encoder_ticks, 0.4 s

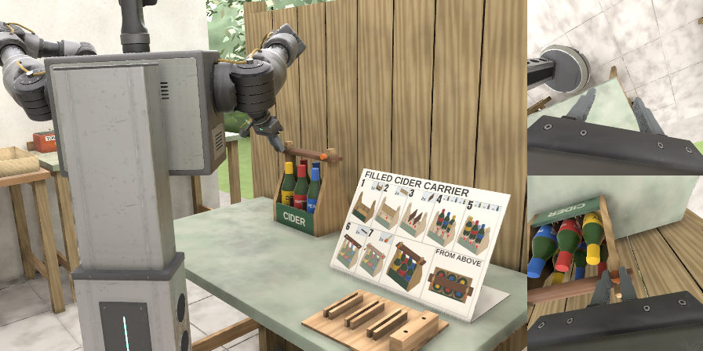R joints 107 11 -129 80 -70 -6 24, 674 -256 272, 37 -38 -85, 73 69 1, 16. L joints 123 44 -123 108 -74 19 69, 499 351 340, 0 0 -100, 99 15 0, 66. Torso joints 773. Camera -1057 -427 592, 96 13 -23, 12 -99 -5
3270,2171,577,2954,1249,1978,2326,16,3449,2551,644,3281,1203,2263,2827,66,773

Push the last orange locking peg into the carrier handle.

3269,2173,576,2945,1253,1980,2317,1,3448,2549,644,3279,1203,2264,2827,66,773
